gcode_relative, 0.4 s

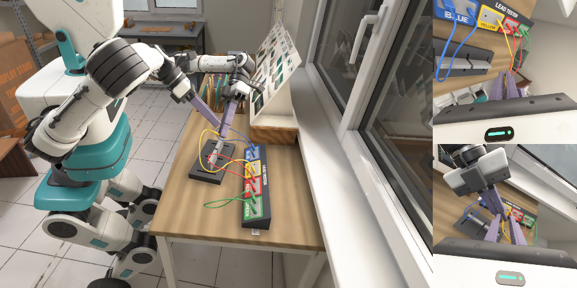R 460 -70 220, 65 -17 -74, 4 -96 26, 25. L 484 -74 171, -34 -67 -66, 30 -75 60, 8. Base. Camera 417 -762 657, 5 79 -61, 100 -7 0

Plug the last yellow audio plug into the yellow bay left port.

T1 G91 G1 X-2.1 Y-1.0 Z-4.1
T2 G91 G1 X-0.6 Y-3.4 Z0.5 A-0.3 B0.3 C0.1 S0.5
